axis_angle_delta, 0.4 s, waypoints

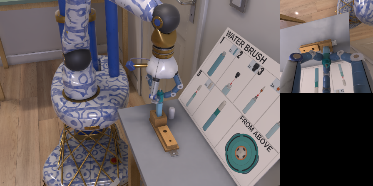R 410 261 108, 0 -1 -100, -83 56 0, 20, tips 0 -18 133, 16 9 133, -16 10 133. Base. Camera 1104 88 633, -80 13 -58, 15 99 1

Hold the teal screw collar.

position: 0.0 -0.1 -0.1; rotation: 0.00 -0.01 -1.00 47.3; gripper: 0.3; thumb: 0.0 0.6 -0.5; index: -1.0 -0.6 -0.8; middle: 0.9 -0.6 -0.7
base: 0.0 0.0 0.0
